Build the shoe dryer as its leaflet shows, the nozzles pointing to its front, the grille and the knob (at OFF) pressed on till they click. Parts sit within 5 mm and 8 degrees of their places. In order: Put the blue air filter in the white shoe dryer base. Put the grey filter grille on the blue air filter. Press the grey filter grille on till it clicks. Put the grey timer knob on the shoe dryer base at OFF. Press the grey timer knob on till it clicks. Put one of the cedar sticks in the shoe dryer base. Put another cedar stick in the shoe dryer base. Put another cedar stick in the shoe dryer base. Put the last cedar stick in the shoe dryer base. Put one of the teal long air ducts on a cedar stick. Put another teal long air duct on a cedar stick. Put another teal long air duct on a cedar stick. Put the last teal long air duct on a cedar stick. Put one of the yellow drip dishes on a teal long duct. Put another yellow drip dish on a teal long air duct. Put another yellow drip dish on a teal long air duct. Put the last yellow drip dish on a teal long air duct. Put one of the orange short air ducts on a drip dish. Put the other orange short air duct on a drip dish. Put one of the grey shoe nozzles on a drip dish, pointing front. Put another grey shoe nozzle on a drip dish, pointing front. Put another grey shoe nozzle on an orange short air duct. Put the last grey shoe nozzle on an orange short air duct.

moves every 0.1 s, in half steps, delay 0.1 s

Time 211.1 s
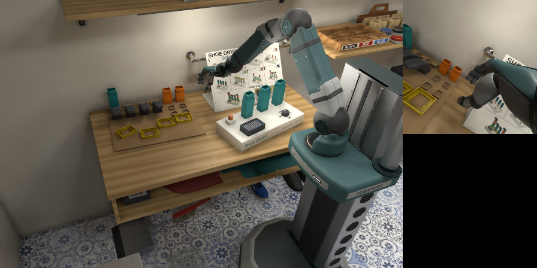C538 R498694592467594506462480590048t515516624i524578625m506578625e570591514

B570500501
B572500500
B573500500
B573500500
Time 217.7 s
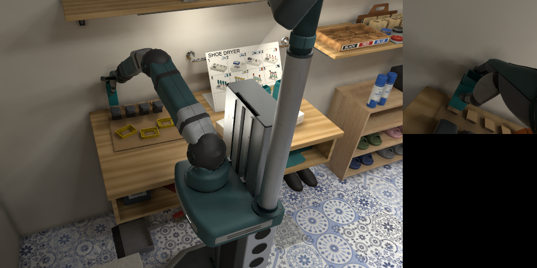C538 R393700597466593511475480595030t515525624i524570625m506570625e465618498

R510436443500496498500
R516472408500494498500
R520492391500492498500
R521498387500492498500
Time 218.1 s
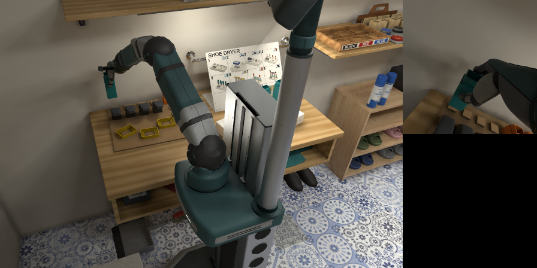C538 R396686585466594510472480594030t515525624i524570625m506570625e469604489

R521500387500492500500
R519500387500490500500
R519500387500490498500
R517500387498490498500
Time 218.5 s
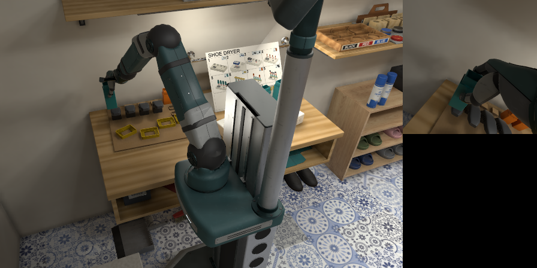C538 R400685562466594509466479592030t515524624i524570625m506570625e474590476

R517500385498490500500
R519500385498488500500
R519500387498488500500
R517500387498488500500
